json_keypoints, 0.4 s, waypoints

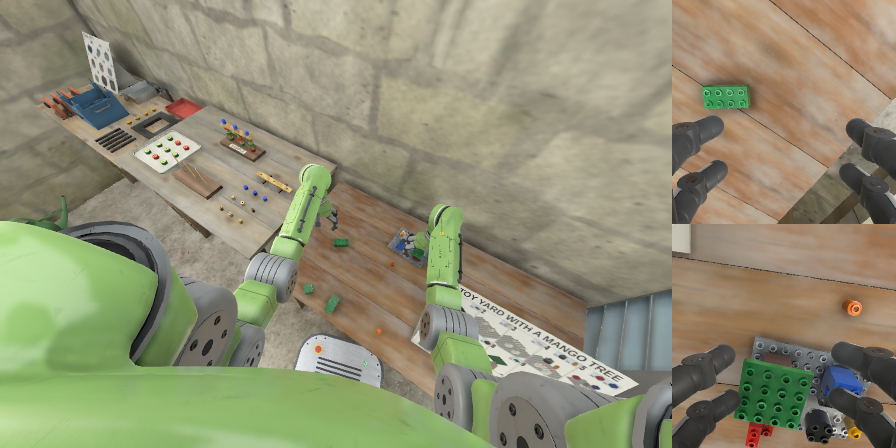R 528 -202 100, 0 0 -100, 17 99 0, 65, tips 18 -41 143, 18 40 143, -18 40 143, -18 -40 143. L 532 194 158, 0 0 -100, -27 96 0, 86, tips 19 51 147, 18 -51 147, -18 -50 147, -18 51 147. Base. Camera 101 18 896, 51 14 -85, 25 -97 0
{"right": {"points": [528.2, -201.2, 220.3, 521.0, -243.6, 100.5, 535.2, -159.5, 100.2], "thumb": [18.3, -40.8, 143.2], "index": [18.4, 40.5, 142.6], "middle": [-18.4, 40.4, 142.8], "ring": [-18.4, -40.5, 142.7]}, "left": {"points": [532.8, 194.4, 278.4, 518.5, 245.5, 158.4, 546.5, 143.4, 158.3], "thumb": [18.8, 51.3, 146.8], "index": [18.4, -50.6, 146.8], "middle": [-18.4, -50.5, 146.6], "ring": [-18.4, 51.0, 146.7]}, "base": [0.0, 0.0, 0.000]}

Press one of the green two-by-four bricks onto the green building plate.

{"right": {"points": [527.9, -200.5, 219.6, 515.8, -272.1, 99.8, 539.7, -129.5, 99.4], "thumb": [18.2, -72.9, 146.6], "index": [18.4, 72.3, 146.9], "middle": [-18.4, 69.3, 147.2], "ring": [-18.4, -69.4, 147.0]}, "left": {"points": [532.5, 194.5, 278.5, 518.2, 245.7, 158.6, 546.3, 143.3, 158.5], "thumb": [18.9, 51.8, 146.9], "index": [18.4, -50.9, 146.7], "middle": [-18.4, -50.8, 146.6], "ring": [-18.4, 51.4, 146.6]}, "base": [-0.1, 0.1, 0.000]}
